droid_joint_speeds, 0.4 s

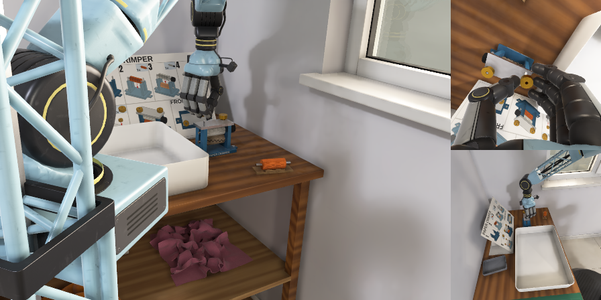R joints 17 49 37 87 -34 56 -134, 806 87 150, 0 -1 -100, -96 27 0, 23, tips 0 -23 175, 30 19 177, 0 24 178, -30 16 177. Torso joints 474. Camera -387 -409 522, 88 31 -36, 35 -94 4

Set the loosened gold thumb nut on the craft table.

[-0.03, -0.15, -0.20, 0.13, 0.22, -0.10, 0.78, 0.94, 0.000, 0.000, 0.000, 0.000, 0.000, 0.000, 0.000, 0.000, 0.000, 0.000, 0.000, 0.000, 0.000]
